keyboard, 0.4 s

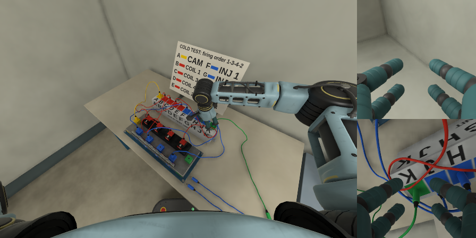R 145 482 355, 26 96 11, -41 1 91, 30, tips 19 -23 131, 19 23 131, -19 27 131, -19 -23 131. L -425 -50 354, 11 -75 65, 47 62 63, 30, tips 19 23 131, 19 -24 131, -19 -24 131, -19 23 131. Base. Head -2 52. Camera 1471, 0 79 61, 100 0 0

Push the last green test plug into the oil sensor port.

R> a12 r31 s39 k6 q4 middle 0 -3 0 L> a1
